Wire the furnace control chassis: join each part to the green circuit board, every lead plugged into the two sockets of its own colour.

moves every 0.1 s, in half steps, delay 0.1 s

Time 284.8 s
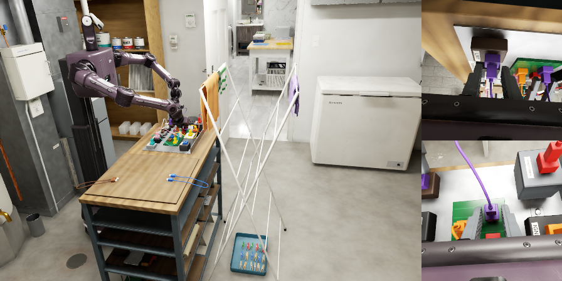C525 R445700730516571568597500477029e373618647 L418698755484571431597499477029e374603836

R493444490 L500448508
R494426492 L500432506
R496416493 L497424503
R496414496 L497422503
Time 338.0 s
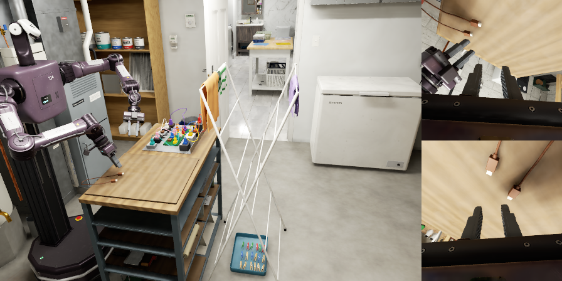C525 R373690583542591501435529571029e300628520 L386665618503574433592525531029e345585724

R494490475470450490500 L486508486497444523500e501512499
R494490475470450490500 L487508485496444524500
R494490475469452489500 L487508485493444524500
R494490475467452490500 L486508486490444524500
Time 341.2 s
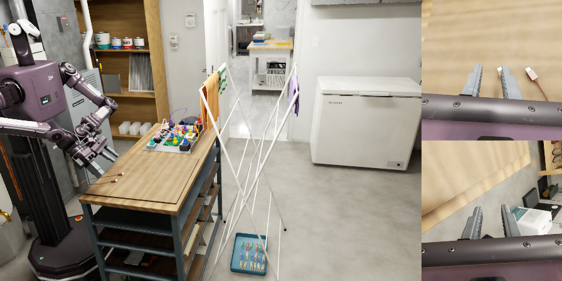C525 R367677539564574481566434464029e279589497 L367686593572570499480520404029e336643681

R496498482463464517500 L487530490476454496500
R497502486473472513500 L490534493482464496500
R497506492483484509500 L494534497489476497500
R497502497492492506500 L494520500493490499500
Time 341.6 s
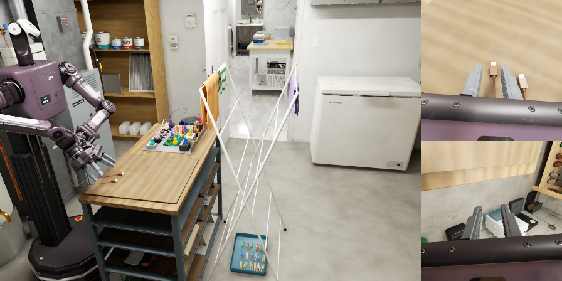C525 R367677535561576478578438500029e280586497 L364692590572568512514503401029e335644672

L496506501497498500500
hold
hold
hold
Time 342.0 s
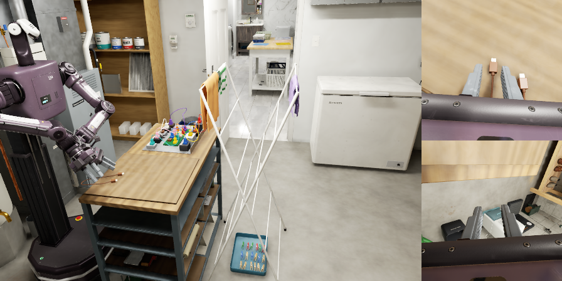C525 R367678534560577478580440505029e281585497 L364695590572568514519500402029e335644671

hold
R499500504
hold
R499498504
hold
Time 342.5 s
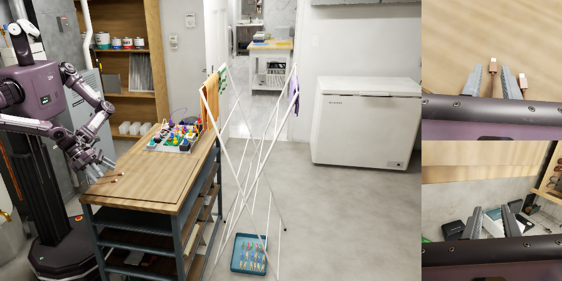C525 R367678534560577478580440505029e282586497 L364695590572568514519500402029e334644671

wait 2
L506514500
L516532498500498500500
L520538500
L518534501
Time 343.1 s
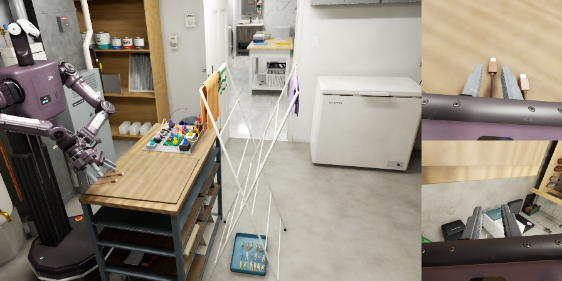C525 R367678534560577478580440505029e282586497 L366699590572568515520500402029e335644670

L514526503
L510518504499500499471
L506508503
L501502501500500500500
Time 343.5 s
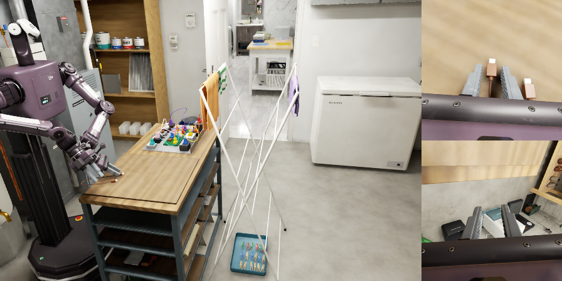C525 R367678534560577478580440505029e282586497 L370705590572568515520500402029e335643668

hold
hold
L499498504
R499498504 L499496504
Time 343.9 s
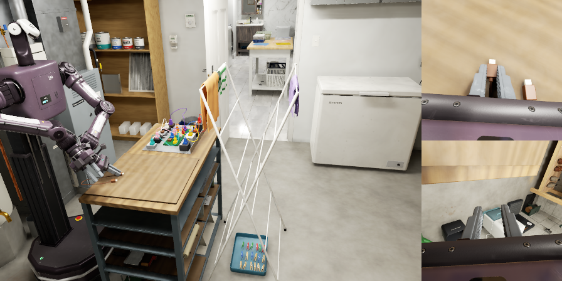C525 R367678534560577478580440505029e282586497 L370706590572568515520500402015e335643668

R497498509497496500500 L500480503500504503500
R496500516494492503500 L501464504500512506500
R493502530487484507500 L507458510503526511500
R492504543480474512500 L511460514503540517500
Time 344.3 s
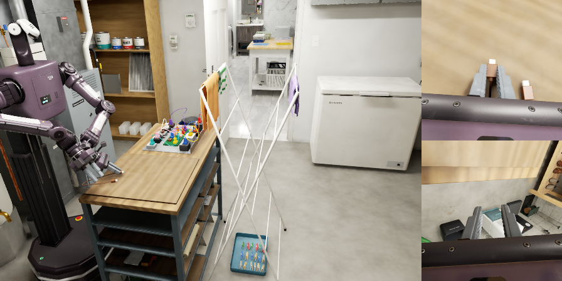C525 R366678535560577478580441509029e283585498 L370702590571570512516501401015e336643671

R491506550477470512500 L516468515503546517500
R489508551476470510500 L516478515502548513500e502496558
R489510551476468510500 L516484513500550511500e509486554
R489510551475468509500 L514486511499550510500
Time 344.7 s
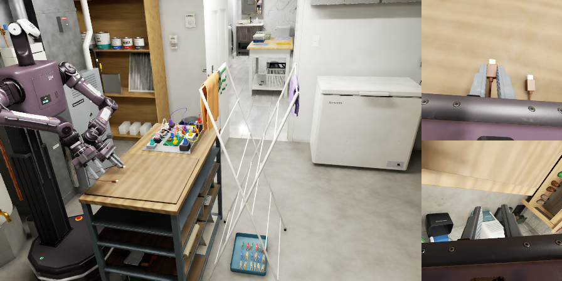C525 R365680545558578478580450535029e293585502 L373695593563577491483503402015e336643686

R491510552473468507500 L513488513497548506500
R489512554473468507500 L514490514496550501500
R491512555472468506500e570504554 L514492514494550500500
R489514557470468505500 L514494514491550497500
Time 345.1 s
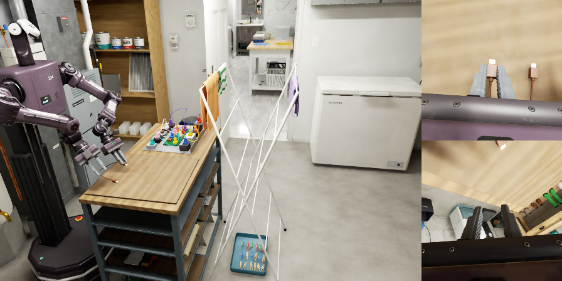C525 R362683558560577477568467565029e309585513 L377692596550579465443500418015e340633702

R489518557468468505500 L514496514489550494500
R491522555468470505500 L513494513487548490500
R491528555467472502500 L513494513487544487500
R491532552469474500500 L511496511487540487500e497474531
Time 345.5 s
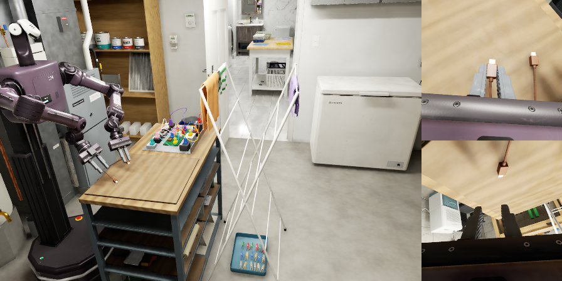C525 R361687568563573474553484583029e320590525 L380692598538575445420498441015e340627712

R493534538477480500500 L507496507490528490500
R495532520487488499500 L503496503494516494500
R494518506
L497500497500502500500
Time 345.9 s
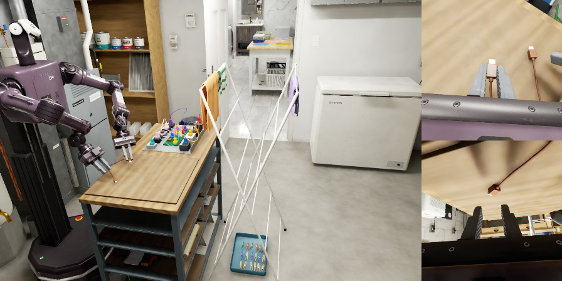C525 R359694577568568472539500592029e328600540 L382691601530568433408501460015e339623717

hold
hold
hold
hold
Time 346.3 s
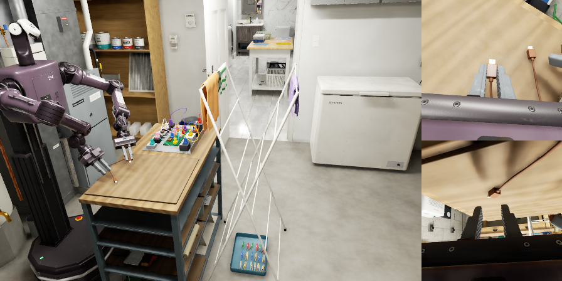C525 R359695577568568472539500592029e328600541 L382691600529568432408501461015e339623717

R496500499 L497498497
L497500497
R496498499
hold
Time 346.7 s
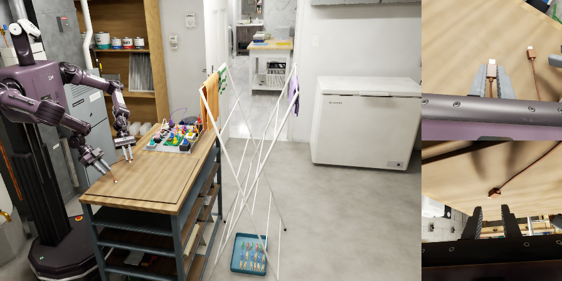C525 R359695577568568472539500592029e328600540 L382691600529568432408501461015e339624717

hold
hold
R500496500510504504500 L500500497500508500500
R503494500523510508500 L503504497499514501500
R508490500531518514500 L504506496499520501500
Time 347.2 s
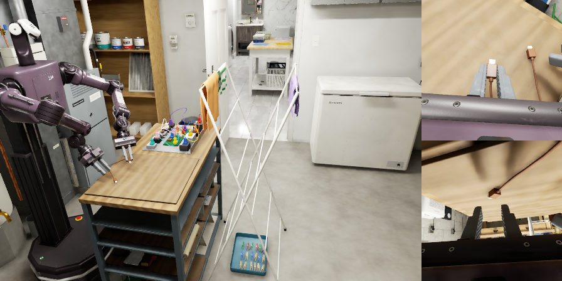C525 R359695577567570473540498592029e327598539 L382692600528568432407501463015e339623717

R510486501534524519500 L504508496497524503500
R511484503530528524500 L506508497497524503500
R513488504526530525500 L504508499496524501500
R513492501520534528500 L504506499496522501500
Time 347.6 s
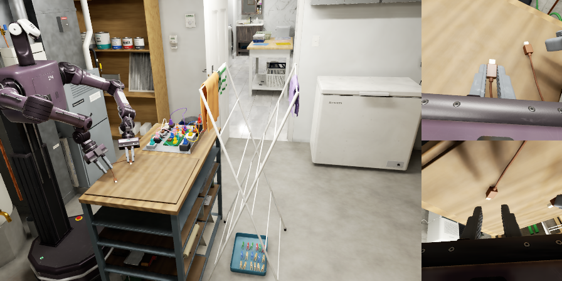C525 R362692577549585480559484579029e322590528 L384694599513566426402498481015e342622713

R513494498513536530500 L504506499496520501500
R513502498507534530500 L503506497494518500500
R510510498505532527500e524496544 L501506499494516500500
R506518500500524520500e524500544 L501502499497510500500
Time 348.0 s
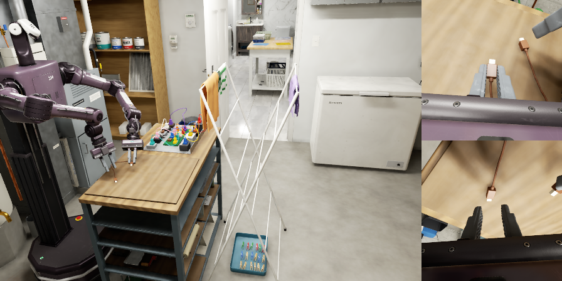C525 R365692577527594479578492562029e324591531 L385695599502564423400497495015e344622711

R503522500497516511500e517514534 L499500499497506500500
R497518500e509512517
R499504499500502500500e503502506
Re500502500 L497498500
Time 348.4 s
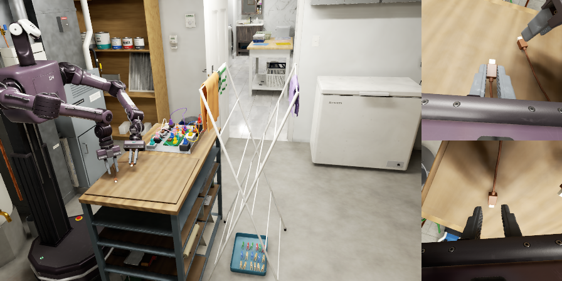C525 R367696577514596476586501551029e327592538 L385696599498562421400496500015e344622709

hold
hold
hold
hold
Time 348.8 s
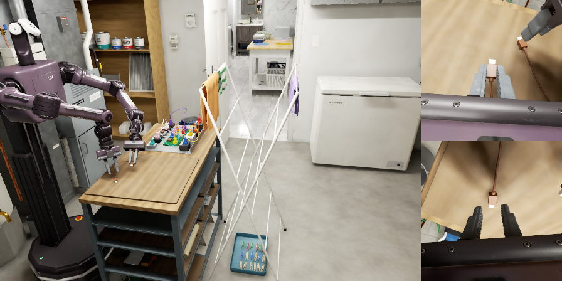C525 R367696577514596476586500551029e327592538 L385696599498562421400496500015e344622709

R500510500500512500500
R501522499501524501500
R500534497503526500500
R503540494501520499500
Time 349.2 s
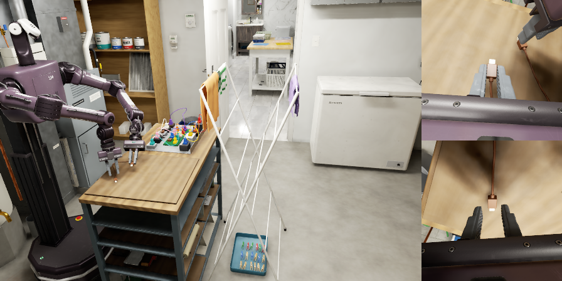C525 R367699577510596475591501540029e328594540 L385696599498562421400496500015e344622709

R501536493500510500500
R499524496500504500471
R497512497
hold
